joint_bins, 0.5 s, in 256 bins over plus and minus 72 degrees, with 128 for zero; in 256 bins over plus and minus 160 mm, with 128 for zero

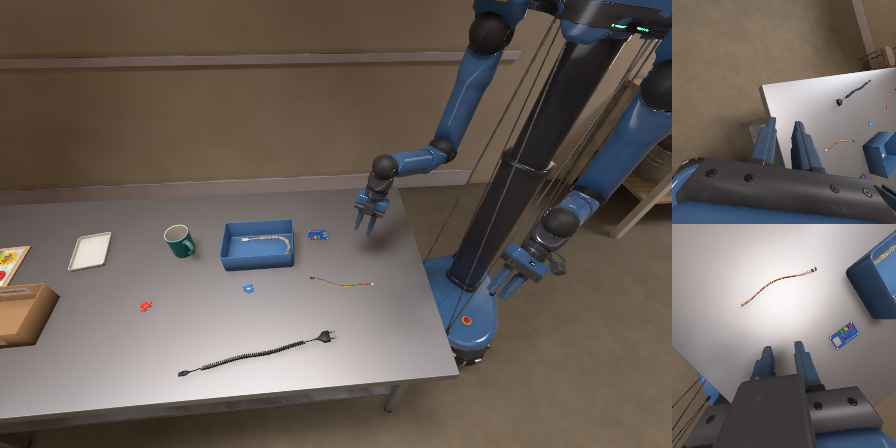R joints 3 6 105 0 -94 -27, 527 -238 154, 30 -1 -95, 39 -91 13, 30. L joints -3 -14 128 2 -72 -147, 480 184 213, 66 -8 -74, 35 -85 40, 24. Torso joints 832. Base. Camera 1096 191 941, -48 -47 -74, -71 70 2

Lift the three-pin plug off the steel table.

116 140 106 127 127 55 82 134 127 132 125 124 133 65 128 128 128 128
